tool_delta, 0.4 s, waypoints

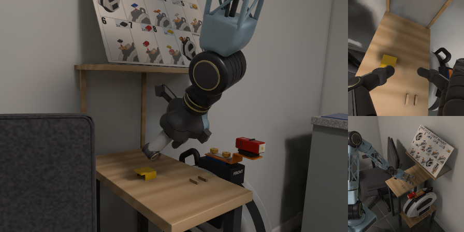R -15 190 658, -34 74 58, 66 -25 71, 53, tips 0 -39 162, 30 121 160, 0 37 165, -30 124 157. Base. Camera 1059, 1 15 99, 100 -3 0

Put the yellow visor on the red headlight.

R505491507520474447497t500500498i500504497m500498495r500500500 B500500499
